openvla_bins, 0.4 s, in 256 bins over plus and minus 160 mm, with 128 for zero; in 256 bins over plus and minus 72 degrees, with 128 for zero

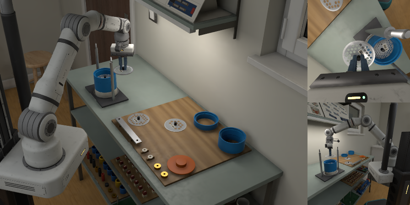R -155 -179 1980, 0 84 55, -100 -4 6, 11. Base. Camera 1099, 0 -84 -54

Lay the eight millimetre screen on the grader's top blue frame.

66 127 136 128 128 128 1 128 128 128
